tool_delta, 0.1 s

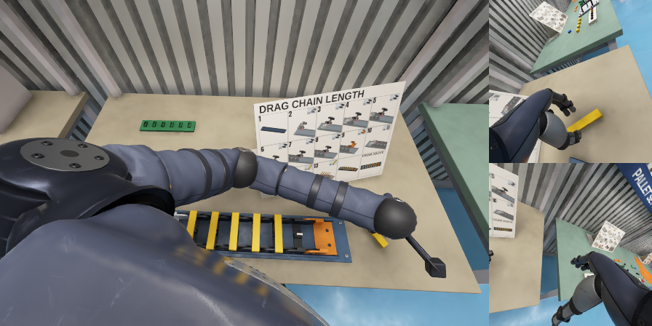R 581 330 19, 0 100 0, 55 0 84, 96, tips 15 -12 123, 21 106 124, 4 106 125, -13 107 122, -28 104 102. L 366 575 147, 0 100 0, -88 0 -47, 36, tips 14 -21 125, 24 -72 126, 6 -72 125, -10 -40 66, -21 -39 59. Base. Camera 640, 0 86 51, 100 0 0

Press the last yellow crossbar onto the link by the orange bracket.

R500500500500500500500t500500500 L500500500500500500499t500500500i500500500m500501500l499500500 B500500500
